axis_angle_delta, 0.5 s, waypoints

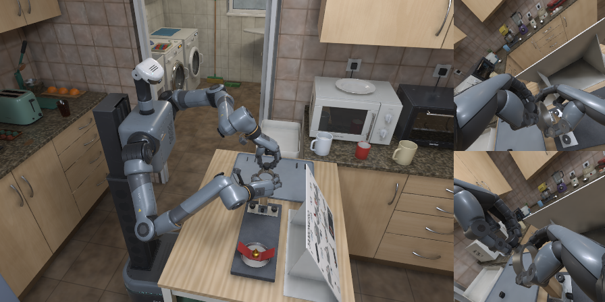R 590 -207 220, 6 95 -31, 100 -6 0, 61, tips 17 7 124, 27 85 125, 6 85 125, -14 43 57. L 590 -203 282, -1 0 -100, -100 -9 1, 24, tips 16 -26 124, 25 -66 125, 6 -67 125, -13 -41 66. Base. Camera 551 -1178 1005, -10 82 -56, 99 12 0

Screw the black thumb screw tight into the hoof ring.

right position: 0.1 0.2 0.0; rotation: -0.58 0.77 -0.25 0.1; gripper: 4.7; thumb: 0.3 3.5 -0.6; index: -0.1 -1.8 -0.2; middle: 0.0 -1.7 -0.3; ring: 0.0 0.0 0.0
left position: -0.1 0.4 0.0; rotation: 0.00 0.00 -1.00 60.6; gripper: 0.5; thumb: 0.4 -2.9 -1.1; index: -0.1 1.4 -0.5; middle: 0.0 1.4 -0.6; ring: 0.0 0.0 -0.4
base: 0.0 0.0 0.0
